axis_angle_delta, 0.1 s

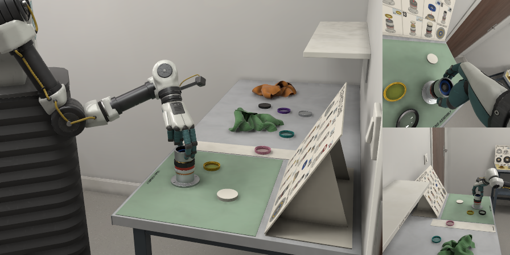R 447 -323 99, 0 0 -100, 9 -100 0, 57, tips 14 9 124, 24 80 125, 6 82 126, -10 43 56, -22 42 51. Base. Camera 159 -1483 604, 24 91 -34, 96 -27 -3

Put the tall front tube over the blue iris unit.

position: -0.1 -0.1 0.1; rotation: 0.00 0.00 1.00 25.7; gripper: 6.3; thumb: 0.1 -0.1 0.0; index: 0.0 0.5 0.0; middle: 0.0 0.4 0.0; ring: 0.0 -0.2 0.6; little: 0.0 -0.2 0.5
base: 0.0 0.0 0.0
